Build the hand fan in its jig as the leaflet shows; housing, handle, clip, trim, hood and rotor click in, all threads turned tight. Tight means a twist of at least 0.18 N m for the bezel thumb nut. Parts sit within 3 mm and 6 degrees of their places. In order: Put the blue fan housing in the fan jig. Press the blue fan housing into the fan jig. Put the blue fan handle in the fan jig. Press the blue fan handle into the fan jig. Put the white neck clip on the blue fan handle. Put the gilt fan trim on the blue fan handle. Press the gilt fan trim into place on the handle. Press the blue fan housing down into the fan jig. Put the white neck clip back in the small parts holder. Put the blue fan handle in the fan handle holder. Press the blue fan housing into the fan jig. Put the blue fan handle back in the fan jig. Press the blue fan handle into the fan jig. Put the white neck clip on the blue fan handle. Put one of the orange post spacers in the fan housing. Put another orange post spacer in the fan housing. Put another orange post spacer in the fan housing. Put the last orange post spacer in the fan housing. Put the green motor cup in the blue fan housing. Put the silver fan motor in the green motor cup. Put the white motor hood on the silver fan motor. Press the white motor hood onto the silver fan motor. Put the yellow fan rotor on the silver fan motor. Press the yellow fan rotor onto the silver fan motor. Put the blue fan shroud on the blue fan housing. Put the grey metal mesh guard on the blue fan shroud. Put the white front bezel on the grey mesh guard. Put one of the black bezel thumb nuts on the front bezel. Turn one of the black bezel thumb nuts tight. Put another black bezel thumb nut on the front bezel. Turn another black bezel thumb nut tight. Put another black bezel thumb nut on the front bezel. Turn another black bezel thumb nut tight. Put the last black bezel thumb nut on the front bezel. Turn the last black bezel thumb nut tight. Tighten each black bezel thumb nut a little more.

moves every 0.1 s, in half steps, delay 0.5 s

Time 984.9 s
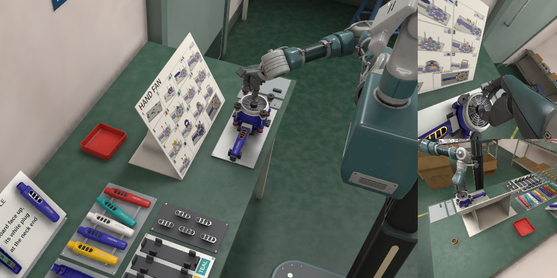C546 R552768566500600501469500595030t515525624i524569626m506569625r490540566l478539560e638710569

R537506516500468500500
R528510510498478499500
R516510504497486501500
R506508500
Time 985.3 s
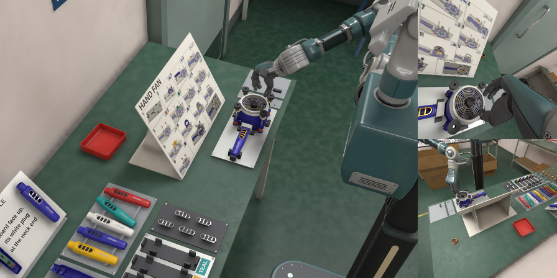C546 R562769571501600501444500583030t515525624i524569626m506569625r490540566l479539560e649687569

hold
hold
hold
hold
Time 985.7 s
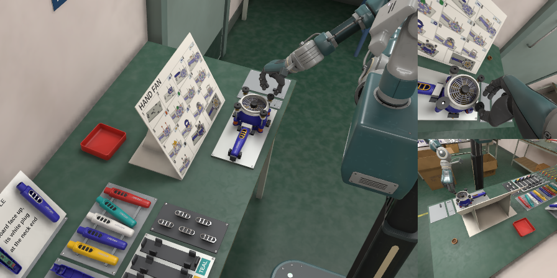C546 R570770574501600501427500568030t515525624i524569626m506569625r490540566l479539560e653671566

Re507510499
Re514520497
Re519522497
Re514518497
Re512520497
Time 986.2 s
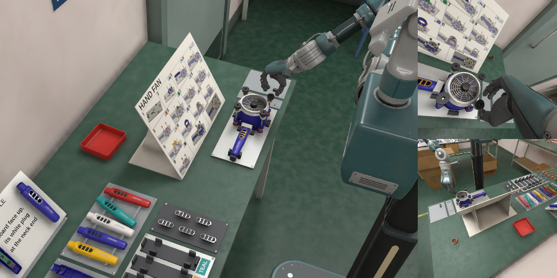C546 R571772574500600500425500566030t515525624i524569626m506569625r490540566l479539560e653670566

Re512520497
Re512518497
Re515520495
hold
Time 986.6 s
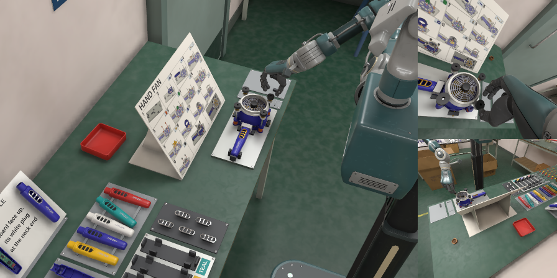C546 R571772574500600500425500566030t515525624i524569626m506569625r490540566l479539560e655674565

R499498497e512518497
Re510522496
R499498497502500501500
Re512514497
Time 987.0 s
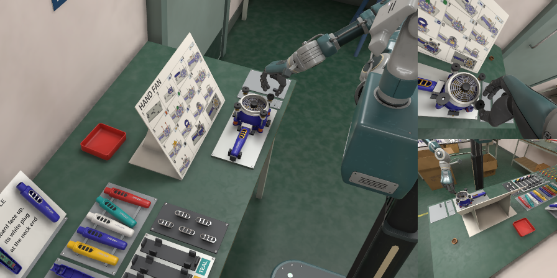C546 R571772574500600500425500566030t515525624i524569626m506569625r490540566l479539560e658677565

Re513522495
hold
R501498498e512520497
Re515522495
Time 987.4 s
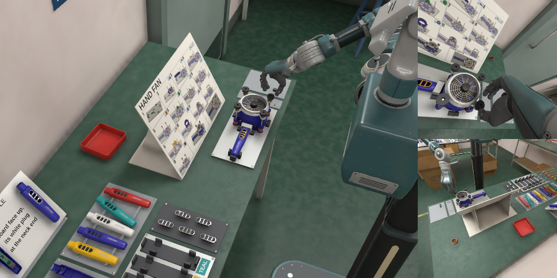C546 R570772574500600500425500566030t515525624i524569626m506569625r490540566l479539560e661681564

Re513522495
hold
R503498499501500498500
hold
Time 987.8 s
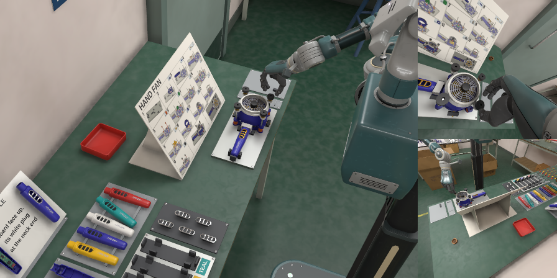C546 R571772574500600500425500566030t515525624i524569626m506569625r490540566l479539560e662685563

hold
hold
hold
hold
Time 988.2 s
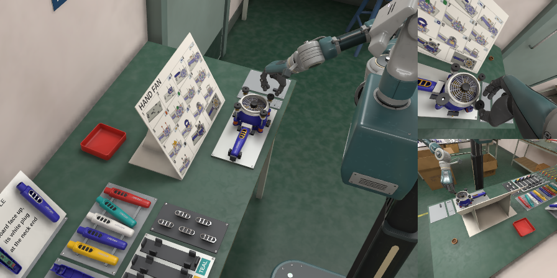C546 R571771574500600500425500566030t515525624i524569626m506569625r490540566l479539560e664689562

Re541602465
R501498498e546620458
Re537622459
R489506485
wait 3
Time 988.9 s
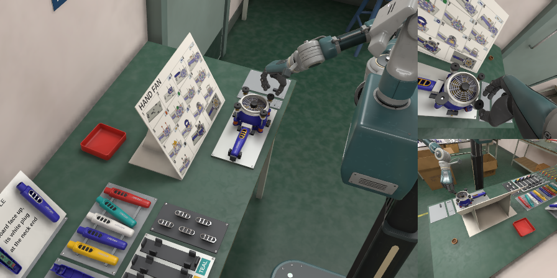C546 R571771575501600501425500567030t515525624i524569626m506569625r490540566l479539560e666690561

hold
R499510497
R500520496
R498526495e492488510
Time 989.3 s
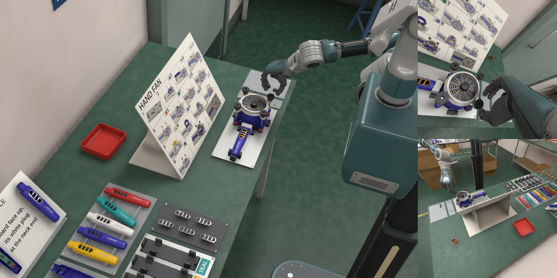C546 R571772574501600500425500566030t515525624i524569626m506569625r490540566l479539560e670705556

R498524495499500502500e488480512
R497520497e489484511
R499514497e492488508
Re496490505
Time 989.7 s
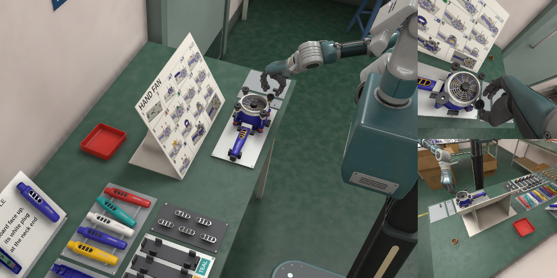C546 R571773574501600500425500566030t515525624i524569626m506569625r490540566l479539560e670705556

hold
hold
hold
hold
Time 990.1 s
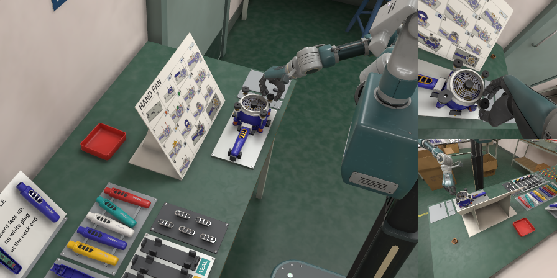C546 R570778574500600500425500566030t515525624i524569626m506569625r490540566l479539560e668702559

Re505516493
hold
hold
hold
Ri500499500
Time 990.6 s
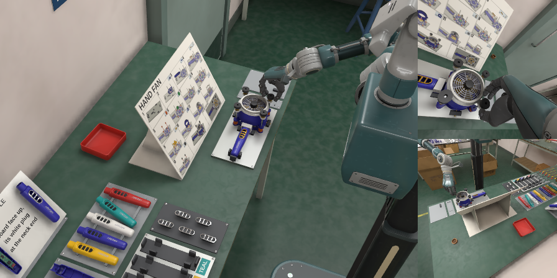C546 R570778574500600500425500566030t515525624i524569626m506569625r490540566l479539560e667701559

Rt500506499i500496499m500498499r500500499l500500499
R502502496t501514497i499493498m500494498r500500497l500500497
R502504496t502520494i499490497m500491497l501500497
Rt500496501i500503501m500501501r500500501l500500501
Rt499493502i501506502m500504502l500500502
Rt499492502i501507502m500504502
